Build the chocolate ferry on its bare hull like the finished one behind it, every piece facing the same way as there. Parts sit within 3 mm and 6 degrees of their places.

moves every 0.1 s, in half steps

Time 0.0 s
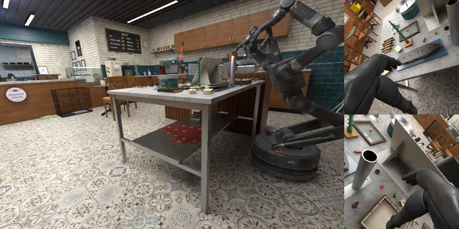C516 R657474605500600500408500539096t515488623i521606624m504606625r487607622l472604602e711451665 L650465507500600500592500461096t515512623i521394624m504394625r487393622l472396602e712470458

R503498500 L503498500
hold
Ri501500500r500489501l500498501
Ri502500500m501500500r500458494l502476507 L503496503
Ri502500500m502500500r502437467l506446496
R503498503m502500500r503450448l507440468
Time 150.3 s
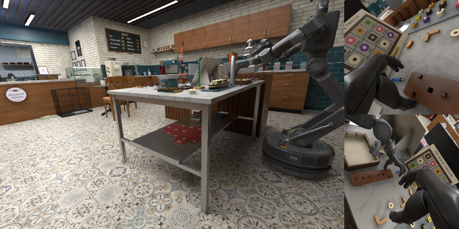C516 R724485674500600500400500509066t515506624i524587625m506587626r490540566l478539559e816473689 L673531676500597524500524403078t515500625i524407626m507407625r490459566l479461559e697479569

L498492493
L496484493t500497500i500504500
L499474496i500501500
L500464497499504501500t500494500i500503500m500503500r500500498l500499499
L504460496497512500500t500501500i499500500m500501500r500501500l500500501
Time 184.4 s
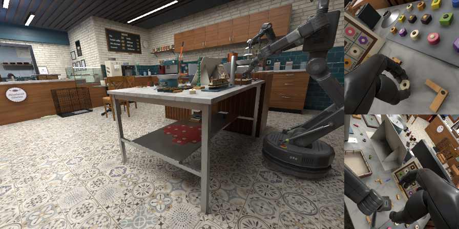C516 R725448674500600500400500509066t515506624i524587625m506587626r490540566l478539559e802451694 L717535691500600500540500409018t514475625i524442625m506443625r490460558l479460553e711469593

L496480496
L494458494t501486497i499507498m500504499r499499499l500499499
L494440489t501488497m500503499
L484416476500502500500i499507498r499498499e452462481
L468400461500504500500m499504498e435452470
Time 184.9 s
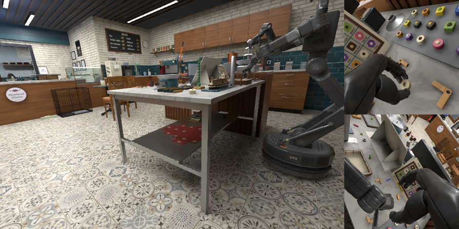C516 R725448674500600500400500509066t515506624i524587625m506587626r490540566l478539559e802451694 L716524689500600500540500408018t514474625i524442626m507442625r490458556l478459551e705464590

L454392444500506500500m499505498e423450453
L445396433499506499500t502487497i498508497e423454442
L441398426499506499500t502486497i498509497m500506497e427452435
L440400424t502485497
L440400424500504500500
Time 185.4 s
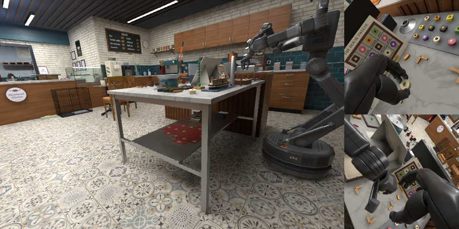C516 R724448674500600500400500509066t515506624i524587625m506587626r490540566l478539559e802451694 L703499674500600501536501407017t514475625i524442626m506443625r490457556l478459551e687452575

L440402424497506500500
L438400426499506499500
L438398426499506499500
L440400424e466450428
L440400424500504500500e472448431
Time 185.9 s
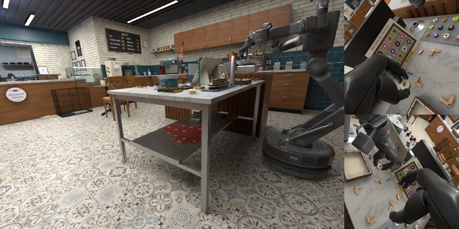C516 R725448674500600500400500509066t515506624i524587625m506587626r490540566l478539559e803451694 L688474655500600500532500405017t514474625i524442626m506443625r490457556l478459551e676441556

L441402426500506500500
L438404423
L437410422499506499500t502488498i498507498m500504499
L432416418499506499500
L427426412t502488497i498508497
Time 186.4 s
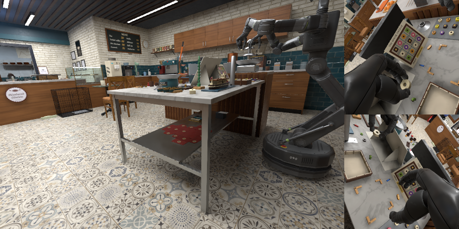C516 R724448674500600500400500509066t515506624i524587625m506587626r490540566l478539559e803451694 L673452636500600500528500404018t514475625i524442626m506442626r490457556l478459551e673432539

L424436409500504500500i498508497
L422450405500504500500e500484425
L418460401499506501500
L415472398499506501500
L416484397
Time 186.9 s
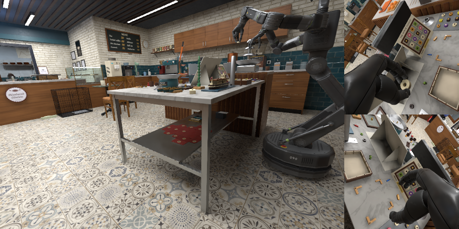C516 R724448673500600500400500509066t515506624i524587625m506587626r490540566l478539559e803451694 L653440611500600500524500403018t514475625i524442626m506443626r490457556l478459551e673429521

L416492397499504499500
L417502399499506499500
L418518401500506500500
L422536405
L429562412499504501500e513518452
